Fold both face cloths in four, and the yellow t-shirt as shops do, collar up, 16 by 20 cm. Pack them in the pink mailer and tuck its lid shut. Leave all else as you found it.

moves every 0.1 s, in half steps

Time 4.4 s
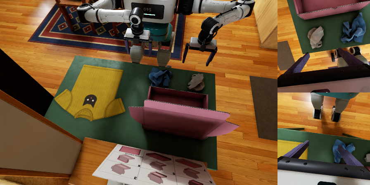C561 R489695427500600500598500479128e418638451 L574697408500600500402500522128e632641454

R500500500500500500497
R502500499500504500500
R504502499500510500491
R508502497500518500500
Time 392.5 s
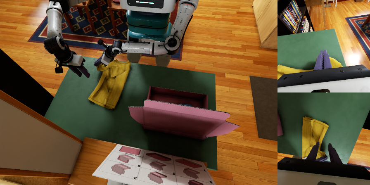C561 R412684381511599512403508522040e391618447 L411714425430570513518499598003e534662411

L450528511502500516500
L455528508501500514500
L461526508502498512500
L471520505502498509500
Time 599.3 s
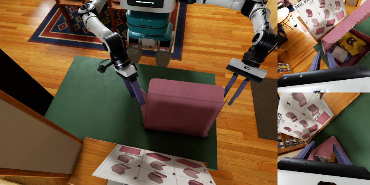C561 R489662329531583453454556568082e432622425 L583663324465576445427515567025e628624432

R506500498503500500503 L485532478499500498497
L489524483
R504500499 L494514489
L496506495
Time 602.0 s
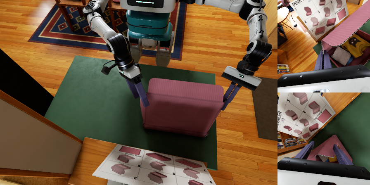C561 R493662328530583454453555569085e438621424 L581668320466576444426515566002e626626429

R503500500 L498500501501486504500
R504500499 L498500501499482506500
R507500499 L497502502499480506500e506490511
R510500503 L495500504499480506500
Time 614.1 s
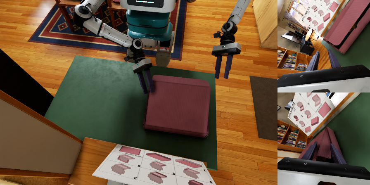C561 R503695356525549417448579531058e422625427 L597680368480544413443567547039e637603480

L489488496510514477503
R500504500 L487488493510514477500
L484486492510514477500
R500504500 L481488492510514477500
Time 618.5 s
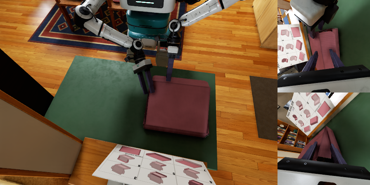C561 R503696356525550417447578532057e422625427 L529685371490577437513564575052e598591417

R499496486e496508501
R495496478502500496500e490514503
R494498477505504491500e485520504
R494500479508508484500e482532506
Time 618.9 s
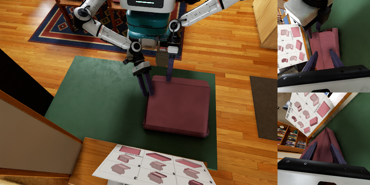C561 R502696352526551418451580534057e420628428 L529685371489577437513564575052e598591417

R491502482508510481500e479542509
R489504483508512481500e480548511
R492504483508512481500e482548512
R492506483505512481500e489552512
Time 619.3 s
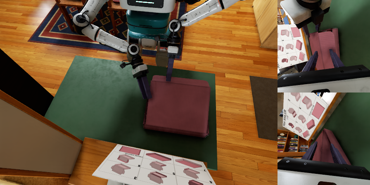C561 R500697348526553419467584543057e416638430 L529685371489577437513564575052e598591417

R492506483505512481500e490550513
R495508484506510482500e494548512
R496508485505510483500e499544511
R497506490501508489500e500536510
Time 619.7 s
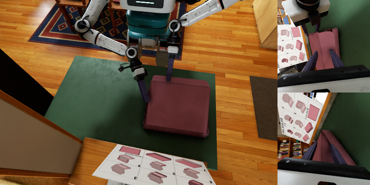C561 R499698345527552419481585549057e415648432 L529685371489577437513564575052e598591417

R497502492501504494500e501526507
R499502496500502497500
hold
hold
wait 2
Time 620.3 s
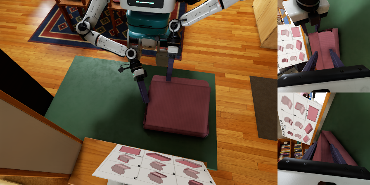C561 R499699344526552419484585549057e415651433 L529685371489577437513564575052e598591417

R501506502
R503514500
R502516499
R502518499 L500502500
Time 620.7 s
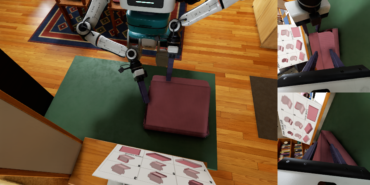C561 R499699344527551418484586549056e415653434 L529685372489576436513564575052e598591417

R502520499
hold
R499522498
hold
R499522498
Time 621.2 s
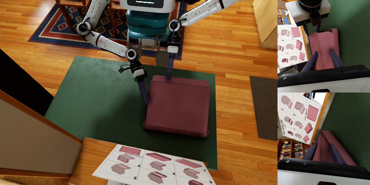C561 R499700344527551418484586548055e415653434 L529685372489576436513564575052e598591417

hold
hold
R499524498
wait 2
Re508452481 L498502497
L495504497
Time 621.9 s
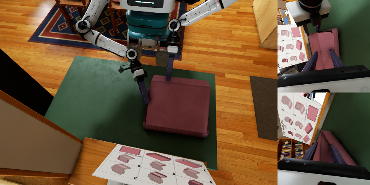C561 R499700344527551418484586548056e415649432 L528685372489576436513565575052e598591417

L492506496
L488506494
L488508494
L488510494e497514487
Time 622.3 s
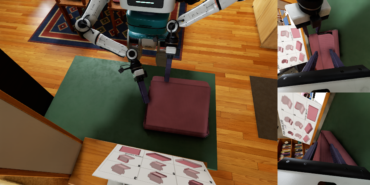C561 R499700344527551418484586548055e416646431 L526686372490577437513564575052e595592415

L489510493e502522486
L491510492501500502500e504522489
L491510492
L491512492
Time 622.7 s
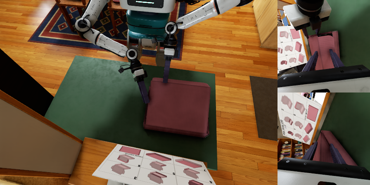C561 R499700344527551418484586548055e416646431 L524688371489577437513564576052e595596413

L491512492
L494512489
L496512488
L496514488
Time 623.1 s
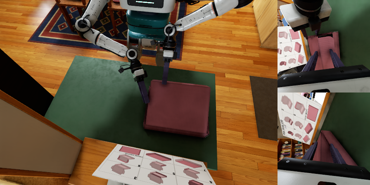C561 R499700344527551418484586548055e416646431 L523690370489577437513564576052e593597411

L496512485
L496510485
L497508487
hold
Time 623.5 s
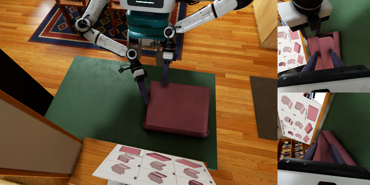C561 R499700344527551418484586548055e416646431 L523691368489577437513564576052e593598410

L498504491
hold
hold
L498504491
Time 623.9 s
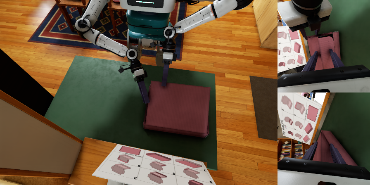C561 R499700344527551418484586548055e416646431 L523691368489577437513564576052e593598410

L498504488
L499506483
L498508478496502501500
L499510480
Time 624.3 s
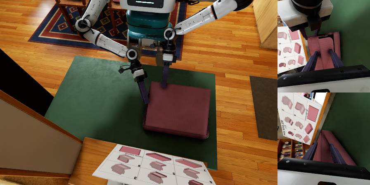C561 R499700343527550418484586548055e416646431 L523692366489577437514564575052e592598410

R501526504 L500510484
Re508500497 L499508486
hold
hold
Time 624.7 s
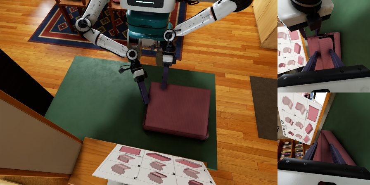C561 R499700343526550417484587547055e416646431 L522693365488577437514564575052e592599409

hold
R501528504
R501532504
R501534504507500502500
R500536503
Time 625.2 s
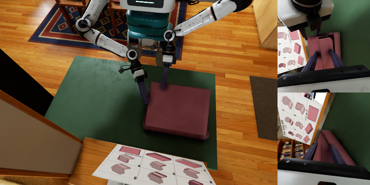C561 R499700343526550418484587548054e416646431 L522693365488576437514564575052e592599409

R500538503
hold
R500540503
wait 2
R500540503508500501500
hold
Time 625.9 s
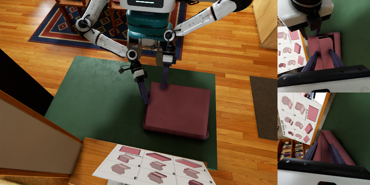C561 R499700343527550418484586548053e416646431 L522693365488576437514565575052e592599409

hold
L500504487498498501503
L500504487500498500504
L500504484500500500500
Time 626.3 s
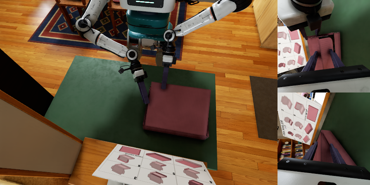C561 R499700343527550418485586548054e416646431 L522693365489577437513564575055e592599409

R501540504 L499504483
L499506483
L500508484
L500508487
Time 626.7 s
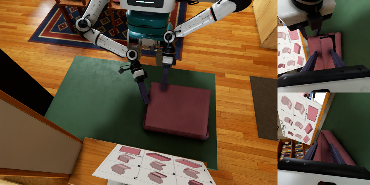C561 R499700343527550418485586548053e416646431 L522694364488577437513564576057e592600409

hold
L501506489
hold
hold
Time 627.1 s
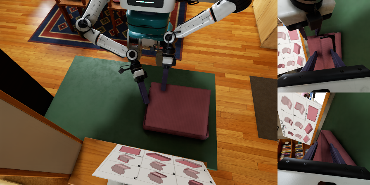C561 R499700343527550418485586548053e416646431 L522695363488577437513564576057e591600409

hold
hold
L501506489
L503510490
L503514490497500500500
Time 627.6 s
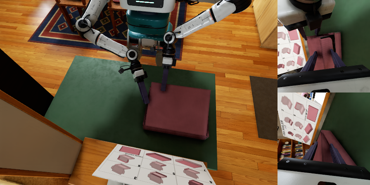C561 R499700343527550418485586548053e416646431 L522695363488577437513564576057e591600409

L503516490
L503516490
L504514492
L502514493499500498500
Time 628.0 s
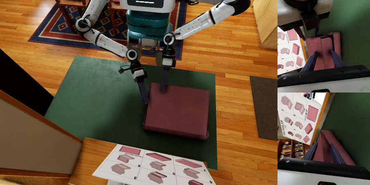C561 R499700343527550418485586548053e416646431 L522698364488576437514564575057e591602408

L502514493
L504512492
L504510492
hold
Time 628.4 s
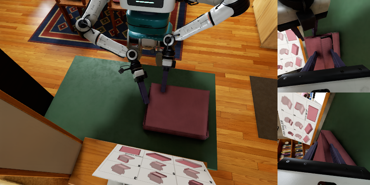C561 R499700343527550418485586548054e416646431 L522699364488577437514564575057e591603407

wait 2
L502506493
L503508498
L504512502
L507516505
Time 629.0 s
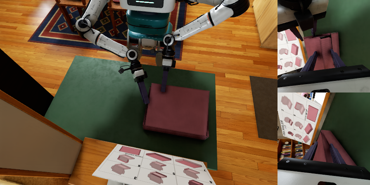C561 R499700343527550418485586548053e416646431 L522700365488576437514565575057e590604407

L506518508
L507520512
L504520512
L505520509
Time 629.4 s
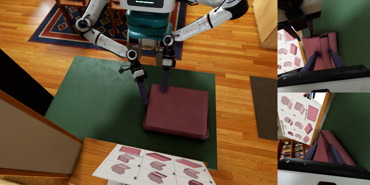C561 R499700343527550418485586548053e416646431 L523703367488576436514565574057e590606406

L503516508
L502510503e492496499
L500508500
hold
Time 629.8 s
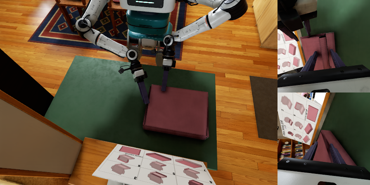C561 R499700343527550418485586548053e416646431 L524705368488576436514565574057e589606406

hold
R499532506 L502506499504500499500
R498524507504500502505 L500506500506500498500
R493508513 L502506499507500499500
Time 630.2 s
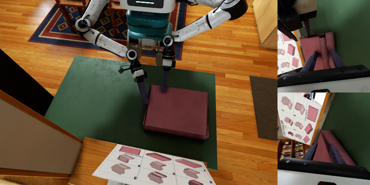C561 R499700344527550418485586548055e416646431 L524705369489577438514563576056e589605406

R489494519504498502509e480506511 L500506500509500498500
R482482522e472512517 L500504500509500498500
R476476524503500500506e468514520 L500504500507500499500
R473472524e465514523 L501506502507500499500
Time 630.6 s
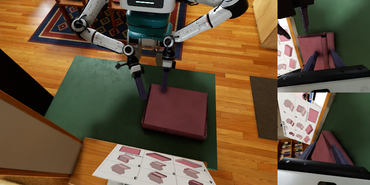C561 R495696348527552419484585549069e410648435 L524706369489580442515559579056e589604406

R471478528500500500505e464516526 L501508502
R470478529e464518529 L500508500506500498500
R468478530500500500507e467518529 L500508500506500498500
R470478529503502500500e473518527 L500508500504500499500
